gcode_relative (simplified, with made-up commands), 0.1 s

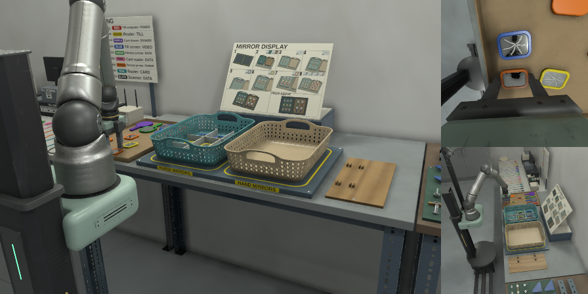R 418 278 -1, 0 0 -100, 100 9 0, 59. Base. Camera -582 -751 479, 82 47 -33, 48 -87 -4

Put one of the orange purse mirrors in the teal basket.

G91 G1 X0.8 Y-3.1 Z15.9 A0.0 B0.0 C0.0 S54.2
